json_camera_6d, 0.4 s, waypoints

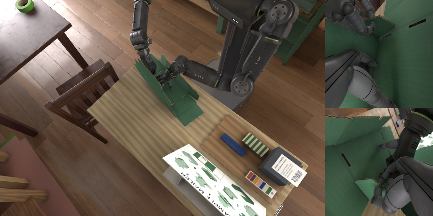R -70 -189 1208, -16 60 78, 68 64 -35, 0, tips 14 32 90, 16 44 92, 5 38 53, -8 36 47, -18 35 43. L 2 -108 1198, 7 65 76, 99 6 -14, 59, tips 13 9 104, 14 -87 105, 5 -37 62, -8 -33 56, -18 -33 50. Base. Camera 1071, -11 -38 -92
{"right": {"position": [-0.070, -0.189, 1.208], "rotation": [0.712, -0.477, 0.515, 0.683, 0.640, -0.351], "gripper": 0.000, "thumb": [0.014, 0.032, 0.090], "index": [0.016, 0.044, 0.092], "middle": [0.005, 0.038, 0.053], "ring": [-0.008, 0.036, 0.047], "little": [-0.018, 0.035, 0.043]}, "left": {"position": [0.002, -0.108, 1.198], "rotation": [0.142, -0.760, 0.634, 0.987, 0.064, -0.144], "gripper": 0.059, "thumb": [0.013, 0.009, 0.104], "index": [0.014, -0.087, 0.105], "middle": [0.005, -0.037, 0.062], "ring": [-0.008, -0.033, 0.056], "little": [-0.018, -0.033, 0.050]}, "base": [0.000, 0.000, 0.000]}

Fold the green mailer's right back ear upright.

{"right": {"position": [-0.102, -0.173, 1.192], "rotation": [0.731, -0.520, 0.443, 0.675, 0.650, -0.350], "gripper": 0.003, "thumb": [0.013, 0.026, 0.090], "index": [0.015, 0.051, 0.092], "middle": [0.005, 0.038, 0.053], "ring": [-0.008, 0.036, 0.047], "little": [-0.018, 0.034, 0.044]}, "left": {"position": [0.002, -0.099, 1.207], "rotation": [0.128, -0.761, 0.636, 0.987, 0.036, -0.155], "gripper": 0.065, "thumb": [0.025, 0.009, 0.104], "index": [0.012, -0.101, 0.097], "middle": [0.005, -0.037, 0.062], "ring": [-0.009, -0.033, 0.055], "little": [-0.017, -0.033, 0.051]}, "base": [0.000, 0.000, 0.000]}
